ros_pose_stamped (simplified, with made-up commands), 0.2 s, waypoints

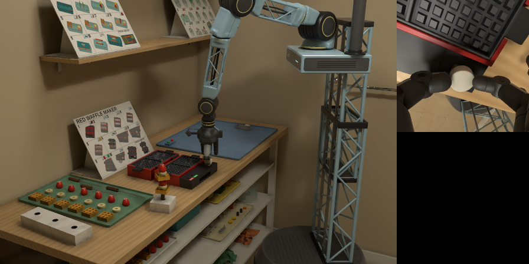R 568 187 64, -1 -13 -99, -10 -99 13, 27, tips 0 -27 157, 30 98 176, 0 23 159, -30 94 176. Camera 612 2224 825, 0 -96 -29, -100 0 0
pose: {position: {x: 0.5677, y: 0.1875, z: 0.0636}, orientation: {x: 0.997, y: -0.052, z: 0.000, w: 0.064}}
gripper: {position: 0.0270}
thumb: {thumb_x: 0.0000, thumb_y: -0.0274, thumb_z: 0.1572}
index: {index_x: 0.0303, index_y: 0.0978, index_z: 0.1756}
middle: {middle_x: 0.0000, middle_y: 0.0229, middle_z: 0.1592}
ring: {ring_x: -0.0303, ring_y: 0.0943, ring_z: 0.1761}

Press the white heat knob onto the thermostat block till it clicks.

pose: {position: {x: 0.5677, y: 0.1867, z: 0.0554}, orientation: {x: 0.997, y: -0.052, z: 0.001, w: 0.064}}
gripper: {position: 0.0120}
thumb: {thumb_x: 0.0000, thumb_y: -0.0137, thumb_z: 0.1508}
index: {index_x: 0.0303, index_y: 0.0986, index_z: 0.1751}
middle: {middle_x: 0.0000, middle_y: 0.0013, middle_z: 0.1480}
ring: {ring_x: -0.0303, ring_y: 0.0941, ring_z: 0.1762}
